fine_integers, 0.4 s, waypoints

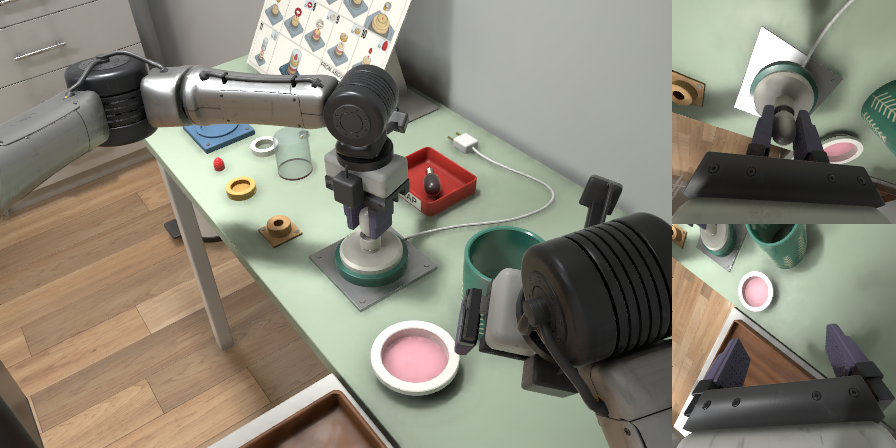R 471 -93 205, 23 43 -88, 70 -70 -16, 94. L 539 237 81, 0 0 -100, 31 -95 0, 26. Base. Camera 184 -305 635, 37 66 -65, 83 -55 -9
47063,-9325,20518,-25751,-10055,-5380,9400,53904,23742,8112,31023,4873,-55,2595,0,0,0

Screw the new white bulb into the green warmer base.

47008,-9336,20487,-25752,-10056,-5373,9400,53815,23768,7894,31415,-22,-49,1770,-12,0,0
